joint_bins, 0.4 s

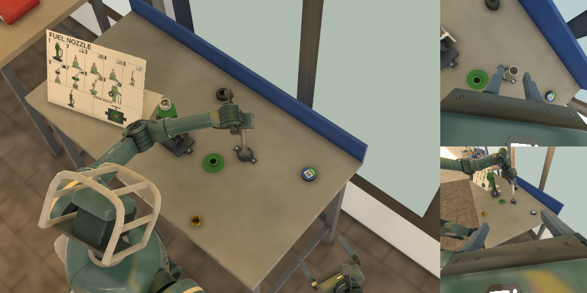R joints 21 54 14 94 -62 90 -64, 451 -337 327, 32 89 -33, 94 -27 19, 110. L joints 68 21 -58 72 -142 95 79, 637 191 178, 37 21 -90, 66 -75 9, 41. Torso joints 343. Base. Camera -38 -640 1826, 29 43 -86, 74 -67 -8

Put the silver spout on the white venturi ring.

128 128 128 128 128 128 128 255 121 127 124 120 124 115 128 95 128 128 128 128
